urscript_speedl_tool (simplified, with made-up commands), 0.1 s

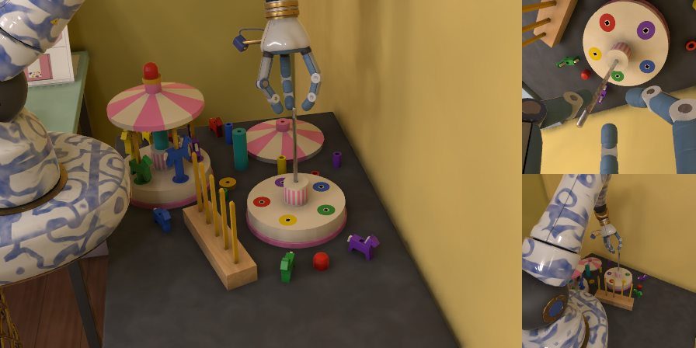R 30 536 1046, 7 93 -37, 83 15 54, 39, tips 0 -27 146, 24 14 146, -24 14 146. Base. Camera 759, -2 55 84, 100 4 0

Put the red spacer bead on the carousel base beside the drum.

speedl(in_tool([0.142, 0.094, 0.132, -0.14, 0.39, 0.50]), a=5)
rq_move(188)
set_thumb([0.000, 0.014, -0.007])
set_index([-0.013, -0.007, -0.005])
set_middle([0.014, -0.010, -0.007])
set_base([0.000, 0.000, 0.00])
